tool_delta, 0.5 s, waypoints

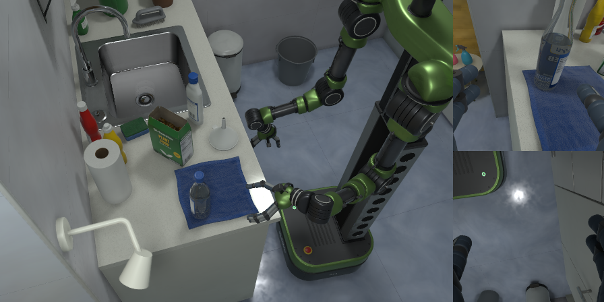R 209 1654 1191, -2 100 0, -99 -2 -16, 126, tips 0 -72 146, 12 71 147, -12 71 147. L 102 1262 676, -94 34 -3, -3 0 100, 107, tips 0 63 146, 12 -61 147, -12 -61 147. Camera 2462, 1 82 58, 100 -1 0

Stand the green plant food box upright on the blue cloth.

R494494403474500570484t500514502i500490501m500490501 L500500499500500500501t500500500i500499500m500499500
